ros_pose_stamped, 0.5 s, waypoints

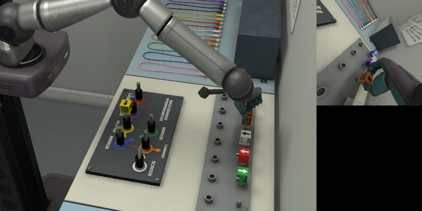R 744 76 73, 31 0 -95, -1 100 0, 21, tips 15 28 124, 23 64 125, 6 64 125, -10 40 59, -21 40 54. Base. Camera 679 -925 915, -16 75 -64, 98 22 0
pose: {position: {x: 0.7436, y: 0.0759, z: 0.0728}, orientation: {x: -0.002, y: 0.988, z: 0.001, w: 0.157}}
gripper: {position: 0.0208}
thumb: {thumb_x: 0.0154, thumb_y: 0.0282, thumb_z: 0.1237}
index: {index_x: 0.0232, index_y: 0.0643, index_z: 0.1253}
middle: {middle_x: 0.0062, middle_y: 0.0637, middle_z: 0.1249}
ring: {ring_x: -0.0096, ring_y: 0.0402, ring_z: 0.0591}
little: {little_x: -0.0211, little_y: 0.0396, little_z: 0.0537}
base: {forward: 0.0000, left: 0.0000, turn_left: 0.000}

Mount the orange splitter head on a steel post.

pose: {position: {x: 0.6969, y: 0.0523, z: 0.1104}, orientation: {x: 0.234, y: 0.959, z: -0.036, w: 0.154}}
gripper: {position: 0.0063}
thumb: {thumb_x: 0.0162, thumb_y: 0.0402, thumb_z: 0.1205}
index: {index_x: 0.0225, index_y: 0.0569, index_z: 0.1233}
middle: {middle_x: 0.0056, middle_y: 0.0560, middle_z: 0.1221}
ring: {ring_x: -0.0099, ring_y: 0.0415, ring_z: 0.0565}
little: {little_x: -0.0215, little_y: 0.0414, little_z: 0.0507}
base: {forward: -0.0002, left: 0.0001, turn_left: 0.000}
